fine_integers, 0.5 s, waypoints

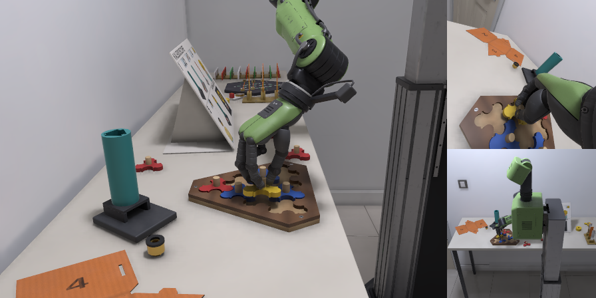R 301 -484 56, 0 -5 -100, 40 -91 4, 5, tips 15 36 124, 24 56 125, 5 57 125, -10 43 56. Base. Camera 923 -479 344, -93 -11 -35, -10 99 -4
30137,-48445,5604,30302,6363,-119,515,1481,3618,12396,2396,5569,12473,548,5696,12485,-995,4311,5632,0,0,0

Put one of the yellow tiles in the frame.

29943,-48482,4959,30389,6381,-92,0,1509,4250,12201,2312,5233,12348,631,5389,12398,-993,4314,5625,-2,0,-1
